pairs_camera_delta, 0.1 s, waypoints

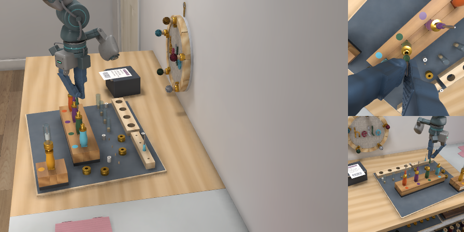R -288 -65 1332, -4 86 50, 61 -38 70, 2. Base. Camera 822, 4 -86 -51

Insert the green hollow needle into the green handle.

position x=+0 y=+17 z=+11 rotation rx=+0.1 ry=+0.1 rz=-0.1 grip=-2 | base forward=+0 left=+0 turn_left=+0.0
